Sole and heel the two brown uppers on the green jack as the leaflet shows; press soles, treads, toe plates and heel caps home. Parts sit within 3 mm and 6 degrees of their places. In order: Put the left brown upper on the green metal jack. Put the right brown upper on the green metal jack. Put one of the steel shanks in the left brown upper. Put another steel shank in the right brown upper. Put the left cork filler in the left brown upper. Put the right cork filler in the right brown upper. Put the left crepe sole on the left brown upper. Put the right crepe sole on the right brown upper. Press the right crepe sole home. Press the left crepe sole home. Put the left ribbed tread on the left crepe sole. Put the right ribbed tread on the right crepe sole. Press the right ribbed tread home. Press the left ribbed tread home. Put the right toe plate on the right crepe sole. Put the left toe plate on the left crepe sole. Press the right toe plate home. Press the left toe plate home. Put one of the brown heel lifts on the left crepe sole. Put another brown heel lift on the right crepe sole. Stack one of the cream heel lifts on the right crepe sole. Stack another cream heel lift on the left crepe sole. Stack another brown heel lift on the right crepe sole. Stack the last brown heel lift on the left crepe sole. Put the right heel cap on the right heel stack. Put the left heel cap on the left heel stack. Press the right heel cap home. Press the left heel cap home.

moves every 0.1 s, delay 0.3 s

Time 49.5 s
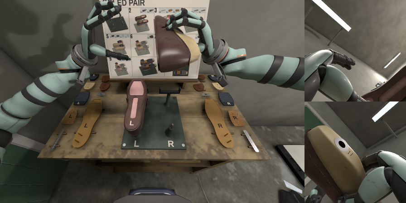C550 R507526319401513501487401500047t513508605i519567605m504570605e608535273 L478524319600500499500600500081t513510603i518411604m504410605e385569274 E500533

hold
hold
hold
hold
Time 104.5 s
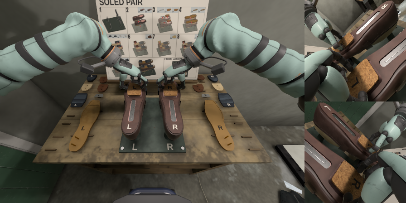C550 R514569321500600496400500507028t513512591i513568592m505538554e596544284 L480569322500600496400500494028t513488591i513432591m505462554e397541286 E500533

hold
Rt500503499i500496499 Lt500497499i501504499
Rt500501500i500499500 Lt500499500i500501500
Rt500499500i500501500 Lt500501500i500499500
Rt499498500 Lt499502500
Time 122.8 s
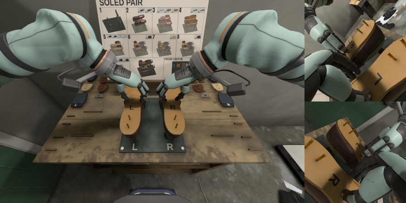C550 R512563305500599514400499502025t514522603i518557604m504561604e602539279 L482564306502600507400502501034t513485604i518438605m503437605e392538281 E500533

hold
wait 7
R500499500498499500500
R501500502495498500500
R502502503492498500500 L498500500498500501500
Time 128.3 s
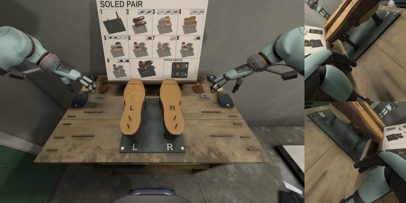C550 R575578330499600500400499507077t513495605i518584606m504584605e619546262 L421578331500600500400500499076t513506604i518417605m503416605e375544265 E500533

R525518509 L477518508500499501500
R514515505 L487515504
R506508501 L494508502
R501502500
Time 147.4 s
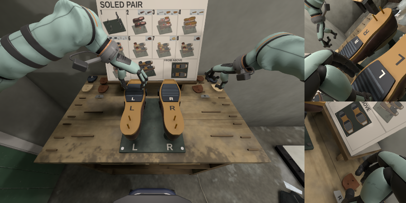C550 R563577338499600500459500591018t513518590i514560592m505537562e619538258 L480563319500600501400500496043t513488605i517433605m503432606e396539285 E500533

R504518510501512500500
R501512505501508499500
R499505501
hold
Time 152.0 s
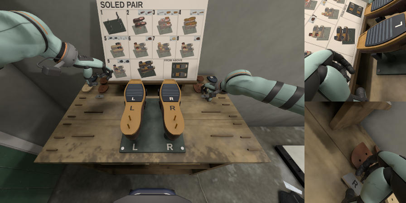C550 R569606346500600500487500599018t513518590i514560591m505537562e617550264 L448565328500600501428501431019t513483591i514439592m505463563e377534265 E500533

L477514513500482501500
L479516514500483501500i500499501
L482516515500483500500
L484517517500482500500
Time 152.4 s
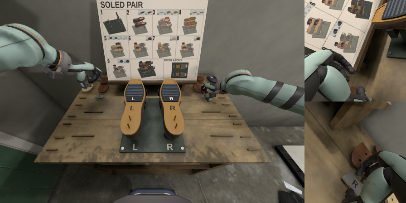C550 R569606346500600500487500599018t513518590i514561591m505537562e617550264 L437571333500600500448500414017t514481590i514440591m505463562e373534260 E500533

Ri499501501 L485519517501482501500
L487520517501483501500
L490519515500484500500
L492518512500486500500
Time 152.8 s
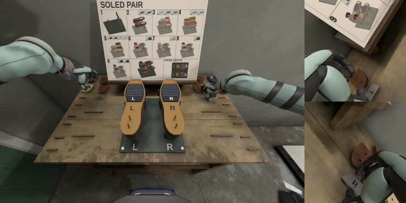C550 R569606346500600500487500599018t513518590i514561591m505537562e617550264 L429579340500600499473500404018t514482590i514439592m505463563e374536261 E500533

L495515508501489501500
L498510504501493501500
L499504501500496500500
hold
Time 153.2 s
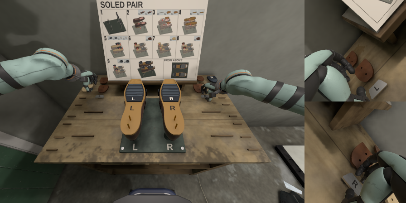C550 R569606346500600500487500599018t513518590i514561592m505537562e617550264 L424588346500600499496499400018t514482590i514439592m505463563e375540265 E500533

hold
hold
hold
Ri500501500 L501498499
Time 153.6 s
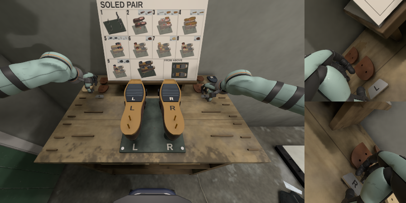C550 R569606346500600500487500599018t513518590i514561592m505537562e617550264 L424590347500600499501499400018t514482590i514439592m505463563e376541266 E500533

L502498499
hold
hold
hold
Rt501505500i500495500 L500507499
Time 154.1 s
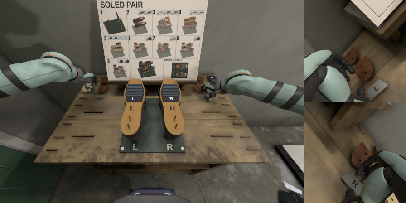C550 R569606346500600500487500599018t513518590i514561592m505537562e617550264 L424590347500600500501500400018t514482590i514439592m505463563e376541266 E500533

L500515499501501500500e500505501
Ri501495500 L499519499
Ri501495500 L499520499
Rt500501500i500495500 L500518499
Rt500501500i500495500 L500516498
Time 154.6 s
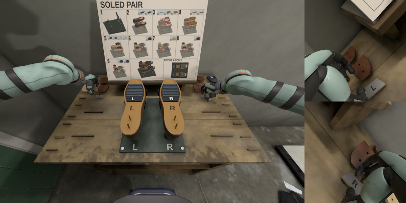C550 R569606346500600500487500599013t514521590i514558592m505537562e617550264 L424594347500600500500500400018t514482590i514439592m505463563e376542266 E500533

Rt500499500i500499500 L500514499
Rt500501499i500498498m500500499 L500512499
Rt500503499i500497498m500500497 L500506499
hold
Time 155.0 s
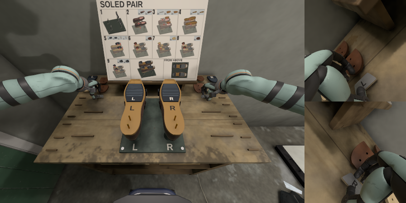C550 R569606346500600500487500599009t514523590i515553592m505537562e617550264 L424602347500600500500500400018t514482590i514439592m505463563e376546267 E500533

Rt501504499i501496499m500500497
Rm500500497 L500500499
hold
R500495499m500500497
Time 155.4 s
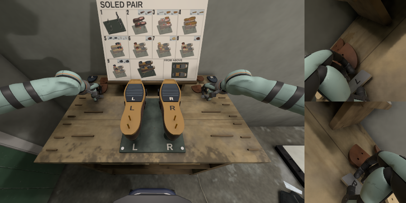C550 R569606346500600500487500599009t514523590i515553591m505537560e617550264 L424606347500600501500501400018t514482590i514439591m505463563e376548267 E500533

R500490499
R499486499
R498484498m500501498
R497478495 Li499500500
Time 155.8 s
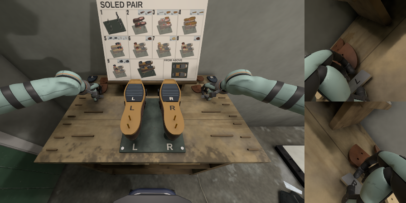C550 R569605346500600500487500599008t515523591i515553592m505537557e617550264 L424606347500600501500501400018t514482590i514439591m505463563e376548267 E500533

R495470491
R489462484500501501500
R482458478
R474458477500502500500
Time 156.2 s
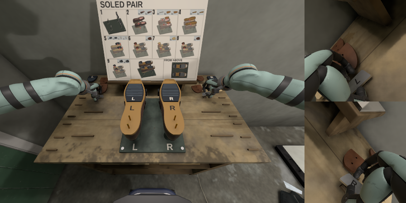C550 R568598345500600500487500599009t515524591i515553592m505537554e618547264 L424606347500600501500501400018t514482590i514439591m505463563e376548267 E500533

R468461480
R462465486499501500500
R457468492499501500500
R454473498499502500500
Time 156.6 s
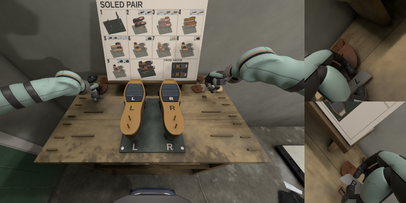C550 R561582337500600501489499599009t515524591i515553592m505538554e618539262 L424606347500600501500501400018t514482590i514439591m505463563e376548267 E500533

R451478501
R449483503500501501500
R448488503501501501500
R452496503501501500500
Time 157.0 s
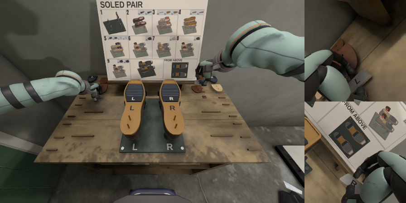C550 R543568334500600499491501600009t515524591i515553592m505538554e609533272 L424606347500600501500501400018t514482590i514439591m505463563e376548267 E500533

R460504503500501500500
R476511501500501501500
R491513500
R499509499
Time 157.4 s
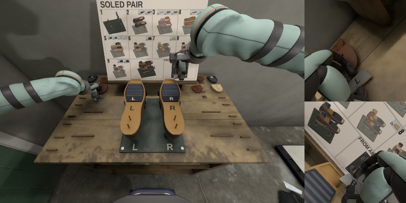C550 R521564335500600500493500600009t515524591i515553592m505538554e592529285 L424606347500600501500501400018t514482590i514439591m505463563e376548267 E500533

hold
Li500499501
Li499499501
hold
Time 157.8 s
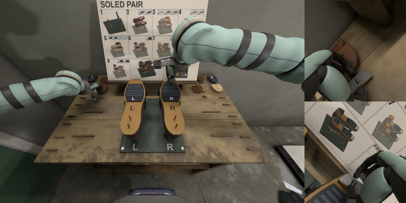C550 R514569336499600499494501600009t515524591i515553592m505538554e587531288 L424606347500600501500501400018t514482590i514440591m505463563e376547267 E500533

hold
hold
R501499500
hold
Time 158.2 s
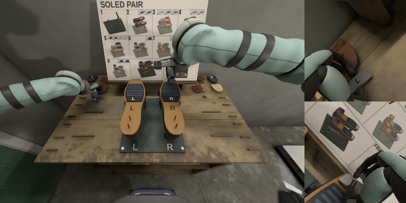C550 R514569336499600500494500600009t515524591i515553592m505538554e587531288 L424606347500600501500501400018t514482590i514439592m505463563e376547267 E500533

R501499499
hold
hold
R501499499500503501500
R502499499500506503500
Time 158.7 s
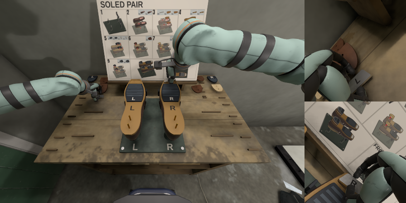C550 R514569336499600500494500600009t515524591i515553592m505538554e587532288 L424606347500600501500501400018t514482590i514439592m505463563e376547267 E500533

R502500499499507503500
R502500499499507503500t499503498
R501501499500506503500
R501502499500504502500
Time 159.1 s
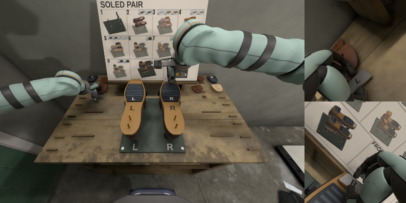C550 R515569336496600499500501600009t515524591i515553592m505538554e587531288 L424606347500600501500501400018t514482590i514439592m505463563e376547267 E500533

R501502499
R501500499500501500500
Li500499500
hold
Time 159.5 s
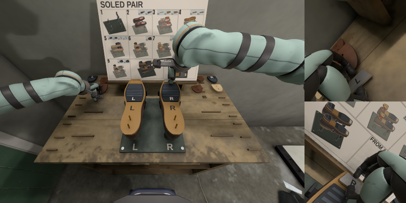C550 R515570336493600499507501600009t515524591i515553592m505538554e588531288 L424606347500600501500501400018t514482590i514439592m505463563e376548267 E500533

hold
R500499500501499501500
R500499500501499502500
hold
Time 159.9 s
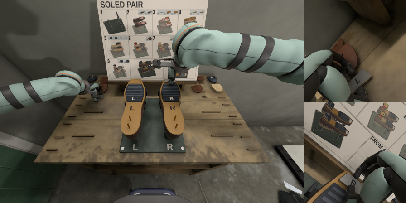C550 R515570336493600499508501600009t515524591i515553592m505538554e588531288 L424606347500600501500501400018t514482590i514439592m505463563e376548267 E500533

hold
R500499500501500500500t500502499i500497499 Lt500497500i500502500
Rt500501500i500499500 Lt500495500i500505500
Rt500499500i500501500
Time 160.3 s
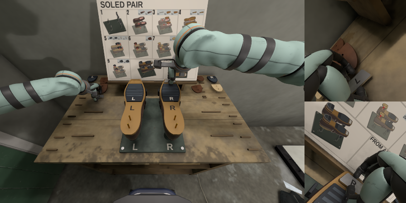C550 R515570336491600500507501600009t514524591i515553592m505538554e588532288 L424606347500600501500501400018t514482590i514439591m505463563e376548267 E500533

R501499499t500498500i500502500 Li500505500
R501499499t500498500i500503500 Li500505500
Rt500497500i500503500 Lt500499500i500505500
Rt499494501i499506500m500500501 Lt500498500i500501500
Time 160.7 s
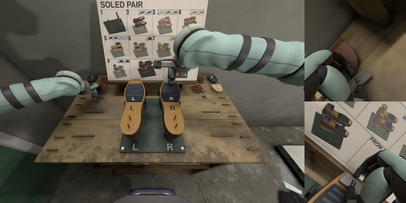C550 R515570336491600501507500600009t514523591i515553592m505538554e588532288 L424606347500600501500501400012t514478591i514444591m505463563e376548267 E500533

Rm500499504 Lt500500499i500501499m500500499
Rt499494500m500499506 Lt500498498i500503498m500500497
Rt499494500m500499506
Rm500500504 Lt501497499i501504499m500500497
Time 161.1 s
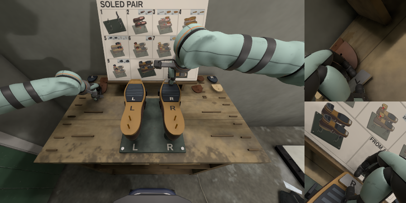C550 R515570336491600501507500600014t514521590i515558592m505538554e588532287 L424606347500600500500500400009t514477591i515447592m505463563e376547267 E500533

Rt499494501m500500503 Lm500500497
hold
Lm500500497
hold
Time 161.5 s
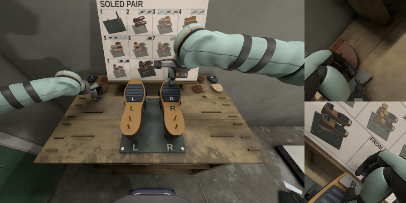C550 R515570336491600501507500600016t514519589i514560592m505536561e588532287 L424606347500600500500500400009t514476590i515447591m505463559e376547266 E500533

R500494497t500493501
R500490497 Lm500500498
R501491497
R501495498t499494501
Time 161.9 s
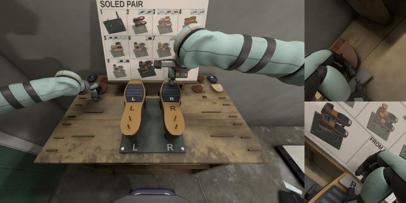C550 R515570336491600501507500600016t514519590i514560592m505536562e588531287 L424606347500600500500500400009t515476590i515447591m505463556e376547266 E500533

Rt500502500
Rt500505500
Rt501506500
hold
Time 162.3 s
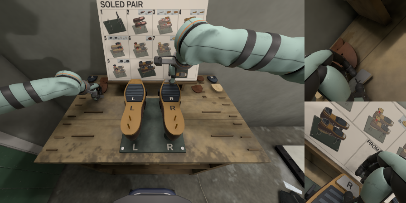C550 R515568336491600501507500600023t513513591i514560592m505536562e588530287 L424606347500600500500500400009t515476590i515447592m505463555e376547267 E500533

Rt500502500
Rt500503500i500495500
hold
Rt500503500i500495500
Rt501503500i501494500
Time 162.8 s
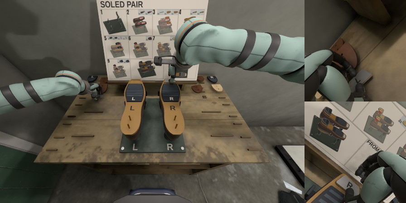C550 R515568336491600501507500600017t514519591i514560592m505536562e588530287 L424606347500600500500500400009t515476590i515447592m505463554e376547267 E500533

Ri501494500
Rt501503500i501494500
Rt500503500i501494500
Rt500503500i501494500
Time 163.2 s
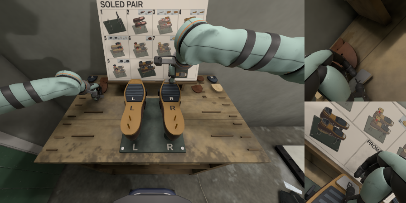C550 R515568336491600501507500600011t514522591i514555592m505536562e588530287 L424606347500600500500500400009t515476590i515447592m505463554e376547267 E500533

Rt500503500i501494500
Rt500503499i500495499
Rt500503499
Rt500504499
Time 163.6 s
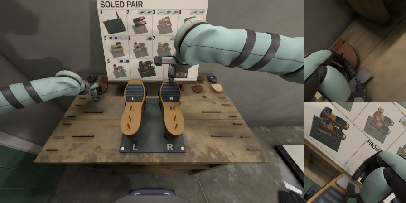C550 R515568336491600501507500600004t515525591i516547592m505536562e588530287 L424606347500600500500500400009t515476590i515447592m505463554e376547267 E500533

Rt500504500
Rt500504500
Rt500504500
Rt500504500
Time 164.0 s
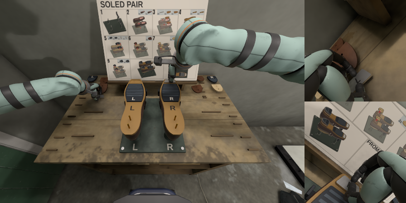C550 R515568336491600501507500600000t515529590i516543592m505536562e588530287 L424606347500600500500500400009t515476590i515447592m505463554e376547267 E500533

Rt500504500
Rt500502499i500497499
Rm500500498
Ri501496498m500500497
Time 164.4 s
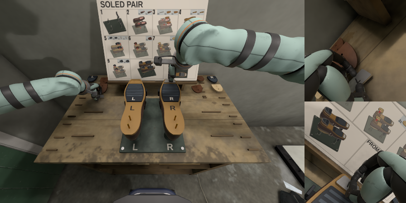C550 R515568336491600501507500600000t515533591i516543592m505536562e588530287 L424606347500600500500500400009t515476590i515447592m505463554e376547267 E500533

R500499498501499499500
R501500498502498496500m500500497
R501502499503497494500
R501504499503497494500
R501507498502498496500
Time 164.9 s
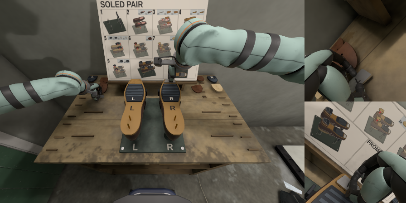C550 R515568336493600502506499600000t514533590i516542592m505536560e588530287 L424606347500600500500500400009t515476590i515447592m505463554e376547267 E500533

R501509498
R501511499t501507497i501494497
R501515499t503516491i503486490
R501516499t505524483i505479482m500501498
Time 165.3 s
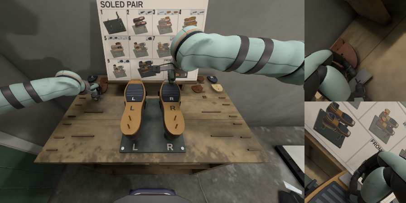C550 R516570336500600505502495600000t514533590i517542591m505536558e587531288 L424606347500600500500500400009t515476590i515447592m505463554e376548267 E500533

R501516500t505524482i505479481m500500497
hold
Rt505524483i505479482m500500498
Rm500501498
